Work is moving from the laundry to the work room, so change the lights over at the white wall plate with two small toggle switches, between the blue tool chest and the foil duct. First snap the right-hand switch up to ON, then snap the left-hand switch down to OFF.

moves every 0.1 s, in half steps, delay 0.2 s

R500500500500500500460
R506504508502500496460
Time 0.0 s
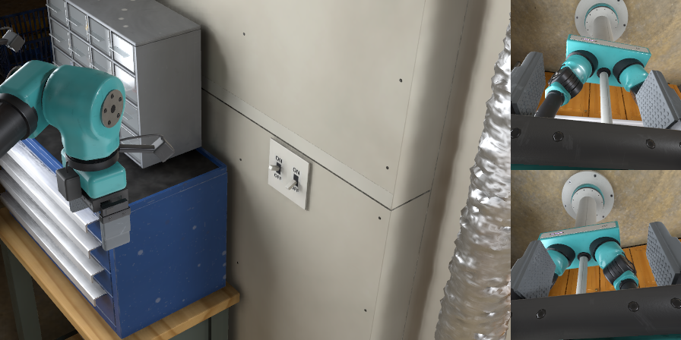C534 R451674464499600500560500420094 L390662516500600500560500420094

R514512519504500492460
R524522537509502489460
R535530554513502483460
R544538567515502477460
R551544577517504473460
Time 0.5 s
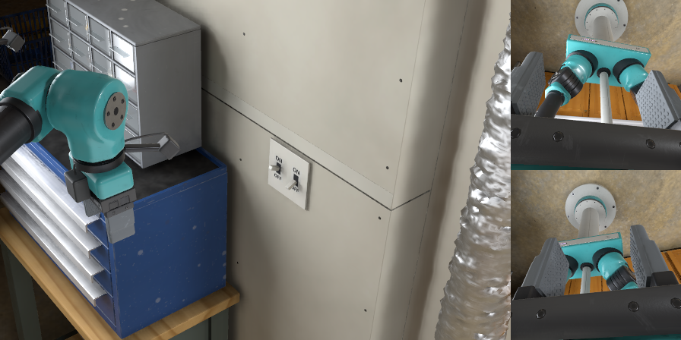C534 R455677470506600505559500419059 L390662516500600500560500420094

R556546583518504470460
R556546583519504469463
R556546583520504470500
R556546583520502470500
R556546583519502469500
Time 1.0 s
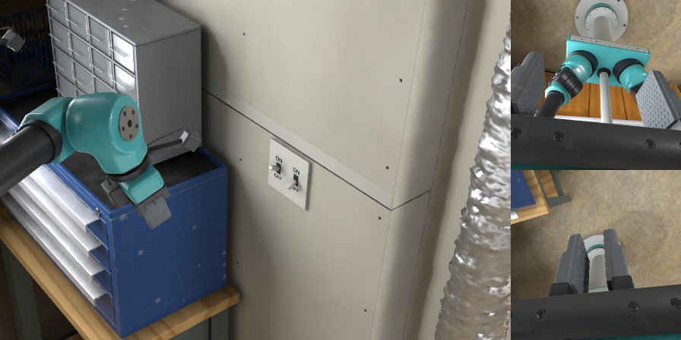C534 R469689491532593519556498417014 L390662516500600500560500420094

R556546583519504469500
R554544584520504470500
R554544584520502470500
R555544582520502470500
R556546583520502470500
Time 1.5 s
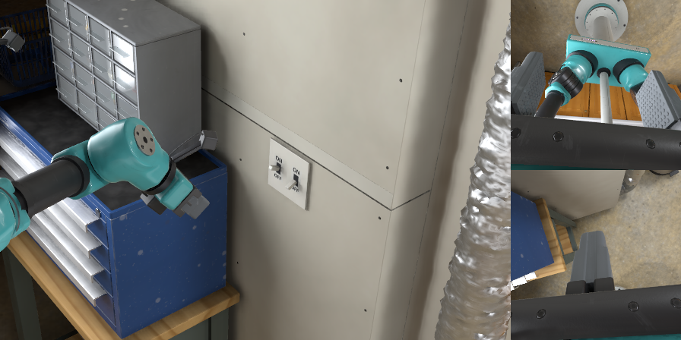C534 R485702514557576532552497415000 L390662516500600500560500420094

R553546583519502469500
R552544581519502469500
R553544583522502469500
R553542583520502470500
R549542578519502471500
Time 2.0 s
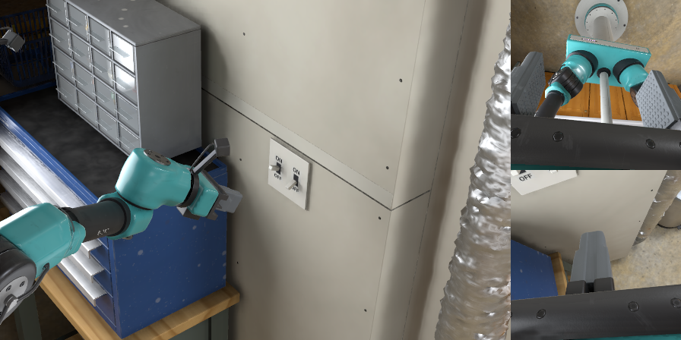C534 R500714536576551541549498413000 L390662516500600500560500420094

R543534565517502475500
R533524548513502481500
R523518535509502486500
R513510521506500491500
hold
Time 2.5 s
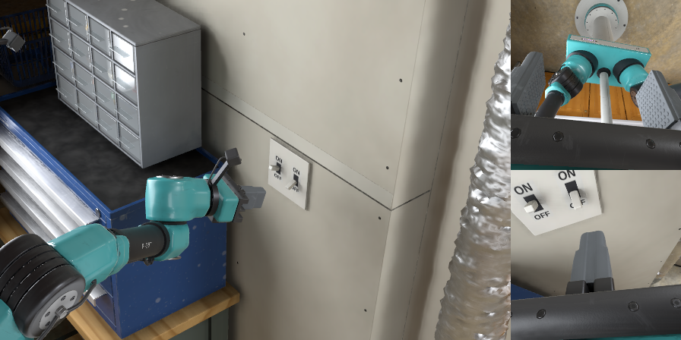C534 R511723553585527545547499411000 L390662516500600500560500420094

R503498500502500499500
hold
R500500500
R509512509502500499500
R523528521502500496500
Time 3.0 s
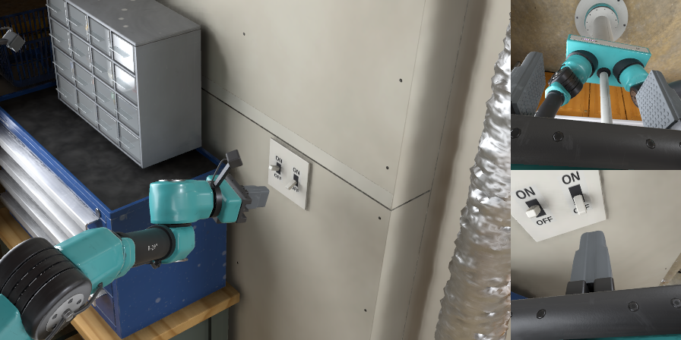C534 R512724555586524545547500411000 L390662516500600500560500420094

R532540531502500493500
R537540537504498492500
R536532536504498495500
R534514530502500496500
R524494520
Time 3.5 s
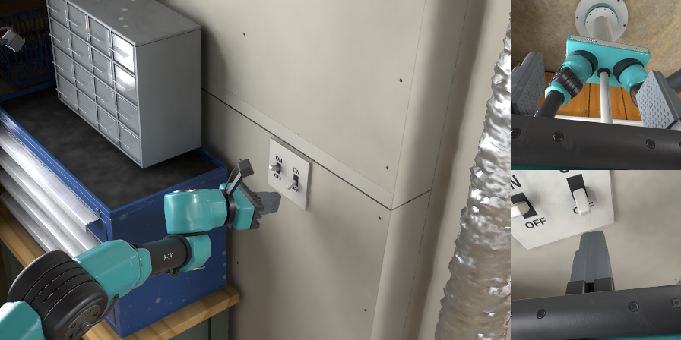C534 R520733562587519546547500412000 L390662516500600500560500420094

R513480511
R501468502502500499500
R499468498
R503474500
hold
